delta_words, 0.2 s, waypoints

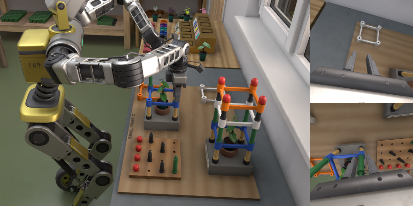R 104 676 1055, 2 100 1, 9 0 -100, 30. L 135 706 1363, 67 74 -2, -4 0 -100, 30. Base. Camera 854, 1 56 83, 100 -3 0

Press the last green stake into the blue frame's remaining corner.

R up 2 tipaway 0 L down 1 near 1 tipaway 0 B500500500
